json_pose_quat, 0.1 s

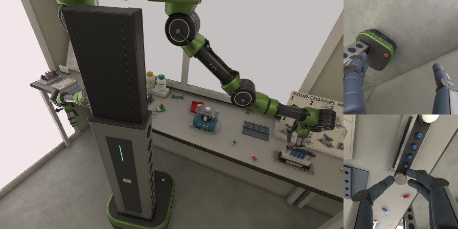R 70 -836 971, -1 0 -100, -98 -20 1, 24, tips 0 -21 145, 12 20 146, -12 21 147. L 195 548 765, -4 -24 -97, 87 47 -15, 126, tips 0 75 145, 12 -74 147, -12 -74 147. Base. Camera -686 -319 1663, 77 13 -63, 19 -98 4
{"right": {"position": [0.070, -0.836, 0.971], "rotation": [0.002, 0.773, -0.634, -0.003], "gripper": 0.024, "thumb": [0.000, -0.021, 0.145], "index": [0.012, 0.020, 0.146], "middle": [-0.012, 0.021, 0.147]}, "left": {"position": [0.195, 0.548, 0.765], "rotation": [0.045, 0.500, 0.857, -0.114], "gripper": 0.126, "thumb": [0.000, 0.075, 0.145], "index": [0.012, -0.074, 0.147], "middle": [-0.012, -0.074, 0.147]}, "base": [0.000, 0.000, 0.000]}

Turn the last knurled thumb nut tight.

{"right": {"position": [0.071, -0.836, 0.972], "rotation": [-0.001, 0.808, -0.589, 0.001], "gripper": 0.025}}
